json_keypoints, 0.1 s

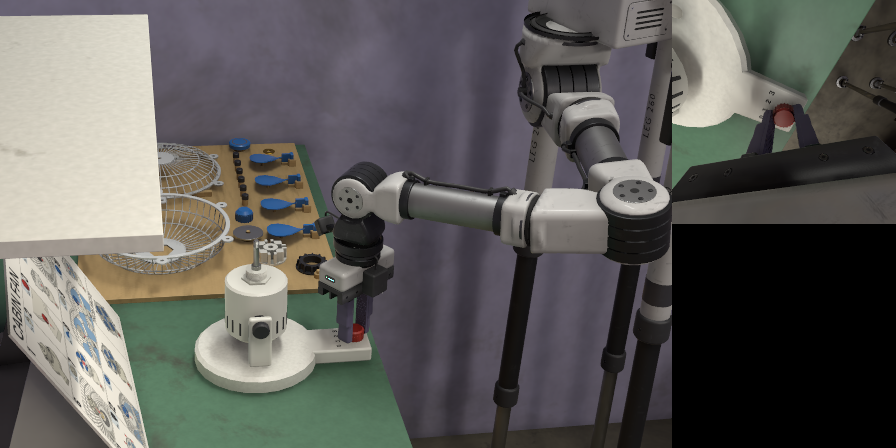R 618 47 42, 0 0 -100, -95 -30 0, 27. Base. Camera 1358 1206 930, -46 -76 -46, -87 50 4
{"arm": {"points": [618.2, 47.1, 162.4, 640.0, 53.9, 42.3, 595.5, 40.1, 42.5]}, "base": [0.0, 0.0, 0.000]}

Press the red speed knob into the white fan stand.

{"arm": {"points": [617.3, 47.8, 165.7, 646.3, 56.5, 45.6, 587.5, 38.1, 45.9]}, "base": [-0.1, 0.1, 0.000]}
